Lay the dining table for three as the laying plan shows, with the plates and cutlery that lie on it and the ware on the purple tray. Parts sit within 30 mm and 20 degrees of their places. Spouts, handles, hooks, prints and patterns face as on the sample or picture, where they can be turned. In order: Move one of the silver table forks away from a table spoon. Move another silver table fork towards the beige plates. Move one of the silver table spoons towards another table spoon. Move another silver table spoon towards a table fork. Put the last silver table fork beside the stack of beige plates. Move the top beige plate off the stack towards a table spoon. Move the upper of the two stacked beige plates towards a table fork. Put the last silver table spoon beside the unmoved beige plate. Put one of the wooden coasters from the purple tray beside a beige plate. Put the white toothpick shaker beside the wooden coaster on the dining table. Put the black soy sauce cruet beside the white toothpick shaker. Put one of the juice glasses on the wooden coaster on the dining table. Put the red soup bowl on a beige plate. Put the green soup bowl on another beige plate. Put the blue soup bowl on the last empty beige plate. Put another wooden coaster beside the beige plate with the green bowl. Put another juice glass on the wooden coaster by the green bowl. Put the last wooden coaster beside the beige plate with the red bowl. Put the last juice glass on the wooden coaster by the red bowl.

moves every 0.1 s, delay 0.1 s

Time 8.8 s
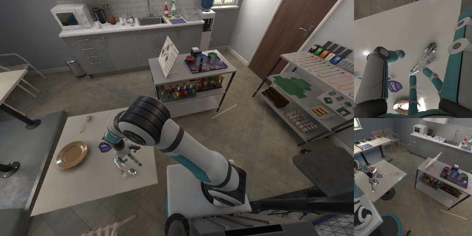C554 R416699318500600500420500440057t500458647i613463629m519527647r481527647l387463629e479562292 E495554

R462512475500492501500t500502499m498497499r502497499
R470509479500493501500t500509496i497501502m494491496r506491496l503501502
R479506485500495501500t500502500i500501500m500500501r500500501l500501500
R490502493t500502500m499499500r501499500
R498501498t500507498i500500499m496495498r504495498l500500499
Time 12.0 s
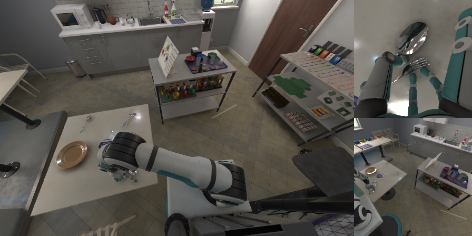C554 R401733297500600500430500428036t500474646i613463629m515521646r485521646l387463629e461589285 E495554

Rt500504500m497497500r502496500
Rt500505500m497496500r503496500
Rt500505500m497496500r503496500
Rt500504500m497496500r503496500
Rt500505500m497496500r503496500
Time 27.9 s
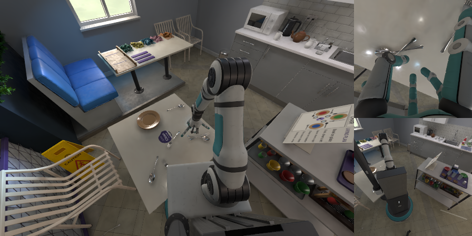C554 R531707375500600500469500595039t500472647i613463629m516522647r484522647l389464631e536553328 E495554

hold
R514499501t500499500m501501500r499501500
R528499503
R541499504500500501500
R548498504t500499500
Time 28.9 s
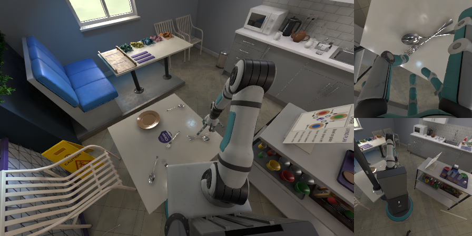C554 R564706379499600500469499595042t500471647i613463629m517523647r483523647l389464631e553555329 E495554

hold
R500499499
hold
hold
hold
R499512500
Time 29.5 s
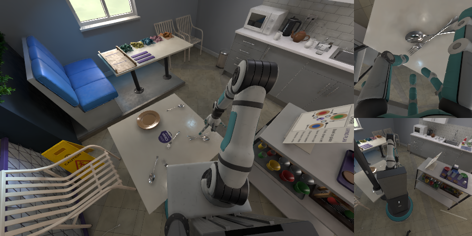C554 R566706379500600500469500595042t500471647i613463629m517523647r483523647l389464631e556555329 E495554

R497526500500499499500
R495538500
R495543500500498500500
R497541500
R499534499
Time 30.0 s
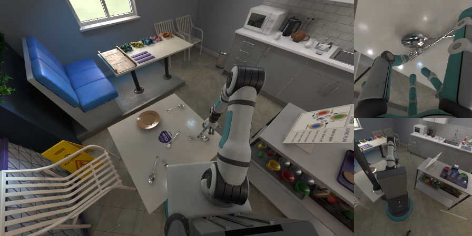C554 R564722379500600500467500595042t500471647i613463629m517523647r483523647l389464631e556566338 E495554

R500524498
R500515499
R500507499
hold
hold
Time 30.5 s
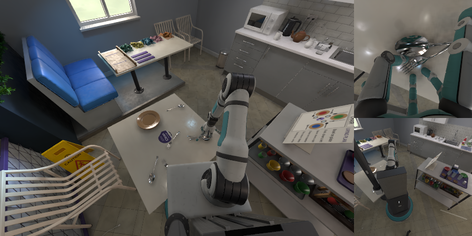C554 R564734380500600500467500594042t500471647i613463629m517523646r483523647l389464631e557576344 E495554

Rt500503500m498498500r502497500
Rt500505500m497496500r503496500
hold
Rt500505500m497496500r503496500
Rt500505500m497496500r503496500
Rt500505500r503496500
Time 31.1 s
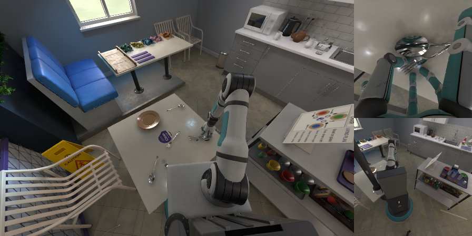C554 R564733380500600500467500594030t500477646i613463629m514519646r486518646l389464631e557576344 E495554

Rt500505500m497496500r503496500
Rt500504500r503496500
Rt500504500m497497500r503496500
Rt500504500m497497500r503496500
Rt500504500m497496500r503496500
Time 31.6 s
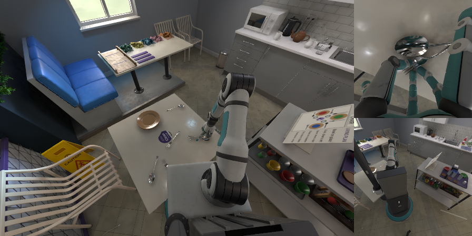C554 R564733380500600500467500594017t500484646i613463629m510514646r491513646l389464631e557576344 E495554

Rt500504500r503496500
Rt500499500m500499500r503496500
Rr503495500
Rt500502499m499498499r500498499
Rt500511495i498501502m495494496r503494495l500500499
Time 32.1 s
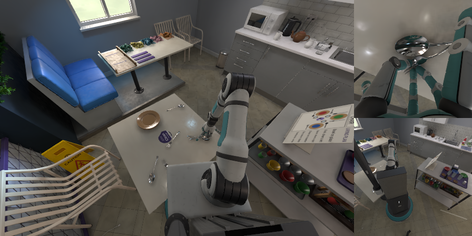C554 R564733380500600500467500594012t500484647i613463629m509512647r494510647l389464631e557575344 E495554

Rt500518490i495502504m491488492r507489491l503501502
Rt500522486i493503506m489484488r510484488l506502505
R500496499i494502505l505502504
R500486499i494502505l504501503
R500474499t500519488i494502505m491486490r509486490l502501502
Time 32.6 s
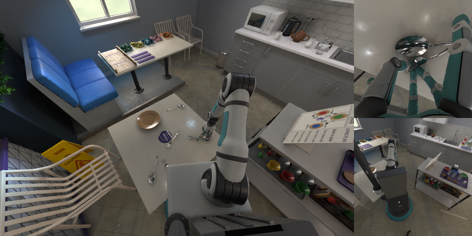C554 R564732379500600500467500594011t500485647i606466635m507512647r494510647l398467639e557575344 E495554

R500463499t500516491i494502504m493488492r507488492
R500463499i494502504
R501470499i494502504
R501481499i494502504l501500500
R500491500
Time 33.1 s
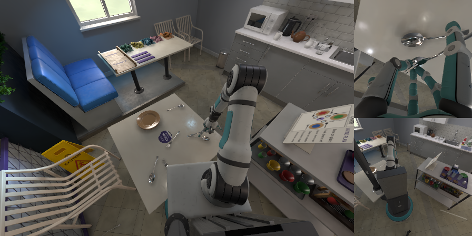C554 R564716379500600500467500594011t500485647i597469641m507512647r494510647l400468640e555562335 E495554

Ri498500501l502500501
Rl505501503
hold
R500492499
R499480499i499501500l502501501
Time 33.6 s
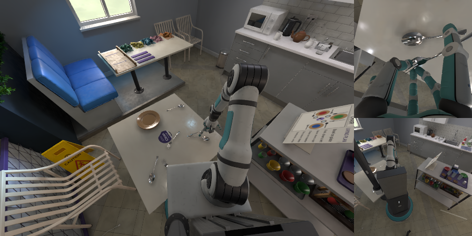C554 R564714379500600500467500594011t500485647i594469643m507512647r494510647l405469643e555561334 E495554

R490472499
R475472498499498500500
R461479498499497500500i497501501l502501501
R452490498500497500500
R448497498500497501500i497501501
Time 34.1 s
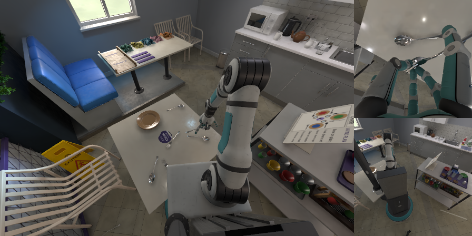C554 R551702379501600500464501593011t500485647i591471644m507512647r494510647l407470644e548553327 E495554

R448499498500497501500t500517490m493487492l502500501
R448499498500497501500t500519489m492486491r509486491
R448499498500497501500t500517490m493487492r508487492
R448499498500497501500t500519488m492486490r509486490
R449499498500497501500t500521487m491485489r510485489
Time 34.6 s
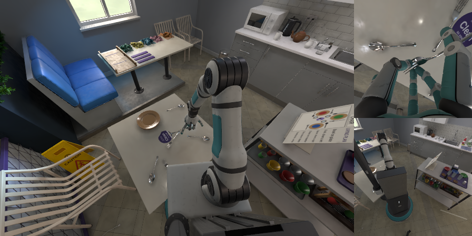C554 R522702378501600499459501591011t500485647i589471645m507512647r494510647l409470645e533552326 E495554

R449499498500497501500t500522486m490484488r510484488
R449499497500496501500
R449499498500496501500t500516490i499500501m493488492r507488491l501501500
R449499498500497501500t500518489m493487491r508487490
R449499498500497500500t500516490m493488492r507488492
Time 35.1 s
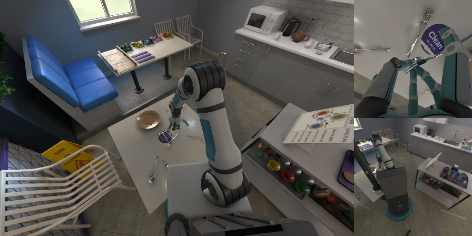C554 R493702377500600499453501588011t500485647i589471645m507512647r494510647l410471645e518555325 E495554

R448499498500497500500t500518489m493487491r508487491l501500500
R448498498500497501500t500516490m494488492r507489492
R449498498500497501500i501500500
R449499498500497501500t500517490m493488492r508488492
R449499498500497501500t500516491r507489493
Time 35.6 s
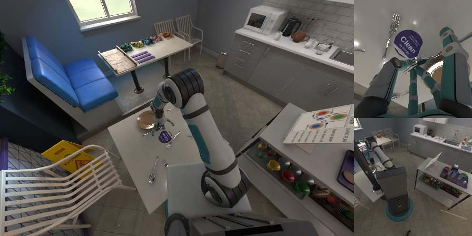C554 R464702376501600499448501586011t500485647i589471646m507512647r494510646l412471645e504561323 E495554

R449499498500497501500
R449499498500496501500i500500499r507489492
R449498498500496501500
R449498498501497501500
R449501498501497501500
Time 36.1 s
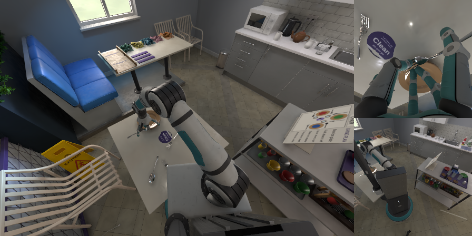C554 R435702375501600499443501582011t500485647i589471645m507512646r494510646l412471645e491570321 E495554

R450504497500497501500
R457513498500497501500
R468526498
R480536499500499500500t500518489m493487491r508487491
R492541499t500520488m492485490r509486490
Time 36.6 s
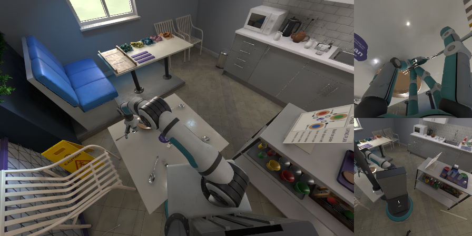C554 R413710374501600499439501579011t500485647i589471645m507512646r494510646l412471645e479588321 E495554

R499541499t500518489i499500501m492487491r508487491
R501538499t500520487m492486490r509486490
R502530499t500518489m492487491r508487491
R502521500t500516491m494488493r507489493
R501511500
